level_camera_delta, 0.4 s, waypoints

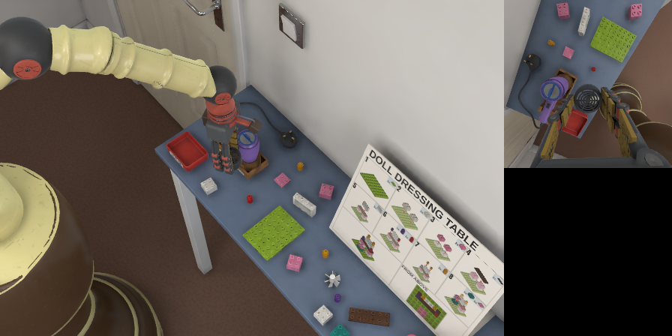R -128 1430 935, 1 100 0, -36 1 -93, 56. Base. Camera 2392, -4 85 53, 100 5 0

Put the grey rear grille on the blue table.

R487590475499567501491 B500500500
